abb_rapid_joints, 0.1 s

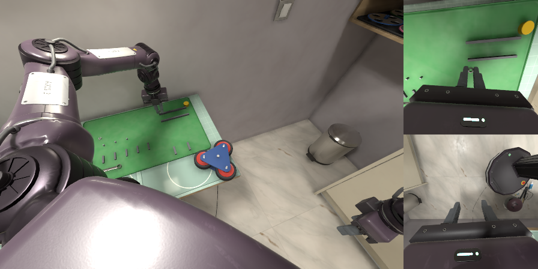R joints 119 69 -126 126 -77 3 89, 371 -289 974, 0 1 -100, -82 57 0, 50. L joints 95 61 -121 65 -67 13 -43, 505 508 892, 0 0 -100, 64 -76 0, 12. Torso joints 774. Base. Head 30 54. Camera 119 38 1475, 51 29 -81, 50 -87 0
T_ROB_R: MoveAbsJ [118.9,69.4,-126.4,126.2,-76.5,2.7,88.8], vmax, fine, tool0;
T_ROB_R: g_MoveTo 50.2;
T_ROB_L: MoveAbsJ [95.4,60.6,-120.7,65.4,-66.9,13.1,-43.1], vmax, fine, tool0;
T_ROB_L: g_MoveTo 12.0;
Set_torso [773.8];
Set_base [0.0,0.0,0.0];
Set_head [30.1,54.0];

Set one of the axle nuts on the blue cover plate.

T_ROB_R: MoveAbsJ [118.9,69.5,-126.4,126.2,-76.5,2.7,88.7], vmax, fine, tool0;
T_ROB_L: MoveAbsJ [95.0,62.9,-116.8,74.7,-68.7,8.1,-28.0], vmax, fine, tool0;
T_ROB_L: g_MoveTo 0.3;
Set_head [30.0,54.0];
